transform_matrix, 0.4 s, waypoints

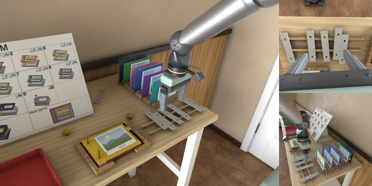R 498 154 73, 0 0 -100, -10 100 0, 91. Camera 51 685 536, 65 -54 -53, -61 -79 6
matrix: -0.995 -0.096 0.002 0.498 -0.096 0.995 0.004 0.154 -0.002 0.004 -1.000 0.073; gripper: 0.091

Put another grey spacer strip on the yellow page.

matrix: -0.995 -0.096 0.004 0.496 -0.096 0.995 -0.002 0.154 -0.004 -0.002 -1.000 0.027; gripper: 0.024
